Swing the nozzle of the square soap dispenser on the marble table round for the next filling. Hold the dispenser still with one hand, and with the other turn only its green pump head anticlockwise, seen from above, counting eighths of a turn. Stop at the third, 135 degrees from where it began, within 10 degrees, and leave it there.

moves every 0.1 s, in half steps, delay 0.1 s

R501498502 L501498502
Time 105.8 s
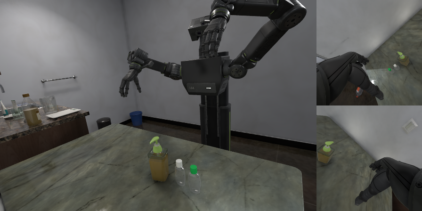C514 R466530446500600500437500423081t513490603i518589604m503590605r489590602l476588586e463485538 L548496393500600500563500578081t513510603i518411604m503410605r489410602l476412586e636464427

Lt506497501i500497499m500499500
Lt531478501i501492497m500492499r500497499
Lt548452489i503480488m500478494r499490496l498496498
Lt541431472i504474481m500472489r497477488l495492494
Lt508427461i504477481m500476487r496475483l492487489
Lt487449470i502487487m500483487r497483487l492488488
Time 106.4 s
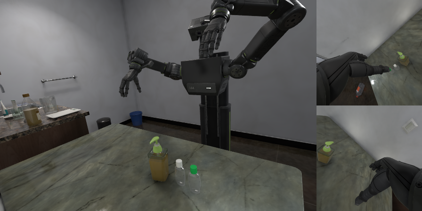C514 R466530446500600500437500423081t513490603i518589604m503590605r489590602l476588586e463485538 L548496393500600500563500578053t568452585i521389592m503384597r487392594l473408583e636464427

L502500503i501496496m500492493l495495494
Lt489492497i499501501m500499498l498498498
Lt495505505i494520515m500521513r500509507l499501501
Lt493518510i492549522m500564513r502545517l502519510
Lt486530509i494565515m501582482r505576497l509553506
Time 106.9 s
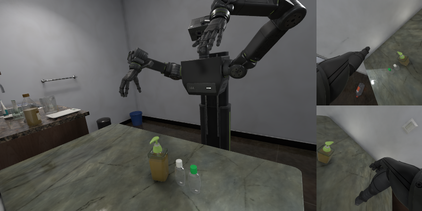C514 R466530446500600500437500423081t513490603i518589604m503590605r489590602l476588586e463485538 L548496393500600500563500578014t548418568i518396597m503388598r485388590l467401577e636464427

Lt476536500i498549504m502560462r506569464l513562480
L501498502t478530495m501524467r504537457l509541464
Ll507513473
Lm501502494
Li500502499r500500497l501500495
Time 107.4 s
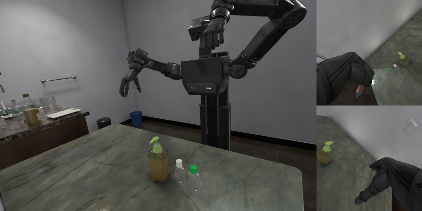C514 R466530446500600500437500423081t513490603i518589604m503590605r489590602l476588586e463485538 L548496393500600500563500578000t522459570i514454606m505463567r492467559l481467555e636464427

L503498501t497502498i500505499m500500497
L512492497499498503500
L529484486502496506500e522504505
L551474476502494511500i500501500e543508511
L573466465504492517500e560516516
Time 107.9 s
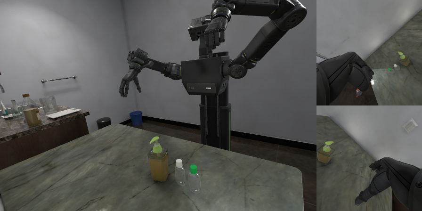C514 R466530446500600500437500423081t513490603i518589604m503590605r489590602l476588586e463485538 L549495392499600500563501578000t518463567i514459605m505463562r492467556l482467550e637464427

L594458458504492524500e578526521
L613456453505492530500e593540523
L628458451507492536500e604554525
L634466454509496544500e608574523
L633480455512500552500e605594518
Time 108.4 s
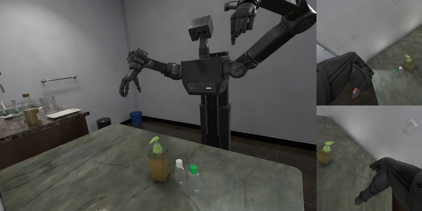C514 R466530446500600500437500423081t513490603i518589604m503590605r489590602l476588586e463485538 L566488384482598503558508581000t517463567i514459605m505463562r492467556l482467550e653470432

L624496456511506557500e595618510
L608518449511512562500e577642493
L580552436510514563500e549666473
L538596418509516558500e513682446
L480640403508516545500e467690426
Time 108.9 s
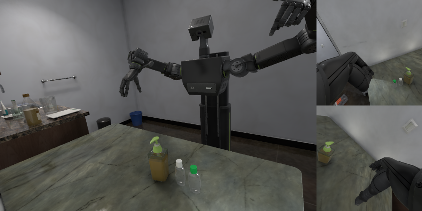C514 R466530446500600500437500423081t513490603i518589604m503590605r489590602l476588586e463486538 L589487374446584511554524581000t517463567i514460605m505463562r492467556l482467550e672494433

L418676403507516529500e419684412
L352694419505518511500e382662410
L295694449499524498500e347638411
L251672487491530489500e321608418
L224644526481536481500e306578432
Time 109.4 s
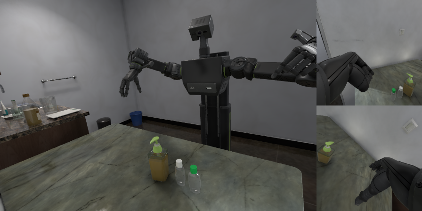C514 R466530445500600500437500423081t513490603i518589604m503590605r489590602l476588586e463485538 L570522355433571524559531574000t517463567i514460605m505463562r492467556l482467550e651533414

L215612563471538478500e298548445
L220582590462540474500e301518462
L239554609455540474500e309498478
L268530617452540477500e323480491
L301516616451536479500e342472502
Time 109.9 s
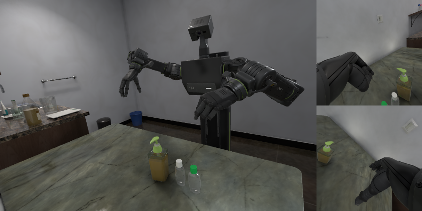C514 R466530446500600500437500423081t513490603i518589604m503590605r489590602l476588586e463485538 L517543368452584524581532549000t517463567i514460605m505463562r492467556l482467550e613538406

L335504609453532483500e364470511
L369498596458528487500e388470515
L404496576465522490500e414472515
L435496554474514493500
L466496532483508496500
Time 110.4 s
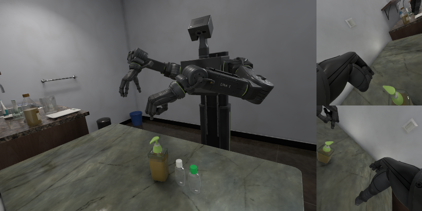C514 R466530446500600500437500423081t513490603i518589604m503590605r489590602l476588586e463485538 L488544386465593507592533521000t517463567i514460605m505463562r492467556l482467550e593532408

hold
L497498507
hold
hold
hold
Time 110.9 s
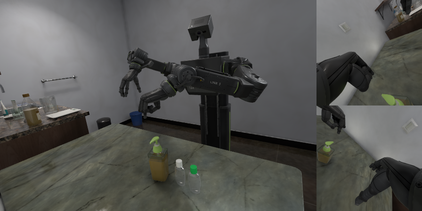C514 R466530446500600500437500423081t513490603i518589604m503590605r489590602l476588586e463485538 L485544388466594503593533517000t517463567i514460605m505463562r492467556l482467550e591531408

hold
L504498502
hold
hold
L504498502
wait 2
R503506493498500497500 L502500503
R502514482496498493500 L502502503
R503530460489498486500 L501506502
R504546440484496479500 L501510502
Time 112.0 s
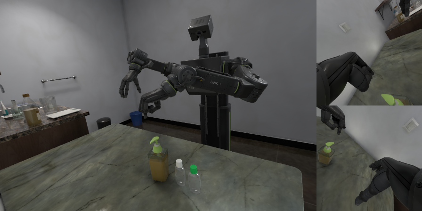C514 R466532443503600498437501422081t513490603i518589604m503590605r489590602l476588586e463487537 L485544389466594503593533518000t517463567i514460605m505463562r492467556l482467550e591532408

R506564420479494471500 L501514502
R506576406474494464500 L501518502
R509586399471494462500 L503518501
R508590397469494460500 L503518501
R510594398468494461500e501586435 L504518502
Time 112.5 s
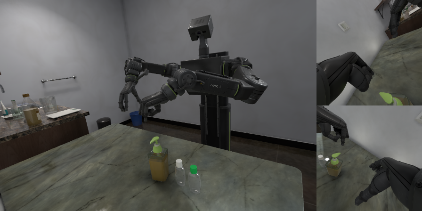C514 R468546425526595484441503419081t513490603i518589604m503590605r489590602l476588586e461499526 L485548388466594503593533518000t517463567i514460605m505463562r492467556l482467550e591533408

R511598400468494461500e508594431 L502518503
R514602403468494461500e514608429 L502520503
R517604408468494461500e522618431 L501518502
R521604418469496460500 L501518502
R521602429472496464500 L501516502
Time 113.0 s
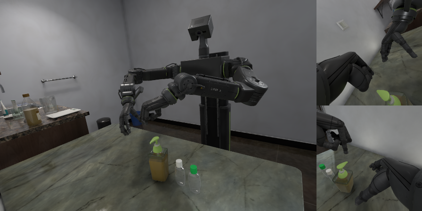C514 R471563407549582471446502416081t513490603i518589604m503590605r489590602l476588586e463514516 L485551388466594503593533518000t517463567i514460605m505463562r492467556l482467550e592535409

R522592445475498469500 L504514502
R521580463479498475500 L504510502
R516562477484500482500 L504508502
R512544490488500489500
R508524497493502493500
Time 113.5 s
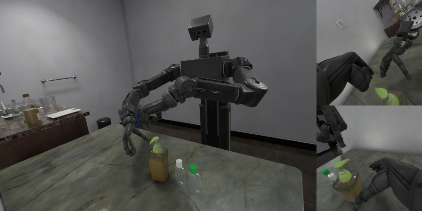C514 R475580397564566461448500414081t513490603i518589604m503590605r489590602l476588586e471538507 L485554388466594503593533518000t517463567i514460605m505463562r492467556l482467550e592537409

hold
R503502501
hold
hold
hold
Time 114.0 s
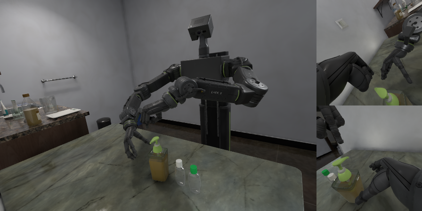C514 R476581396565564460448500415081t513490603i518589604m503590605r489590602l476588586e472540507 L485554388466594503593533518000t517463567i514460605m505463562r492467556l482467550e592537409

R502498503
hold
R507500500
R517506496 L501500502
R528514492 L501502502
R541524486 L502504503
R547532481500498500500t500505501i500495501m500495500r500495500l500497502 L502506503
R551538476 L503508505
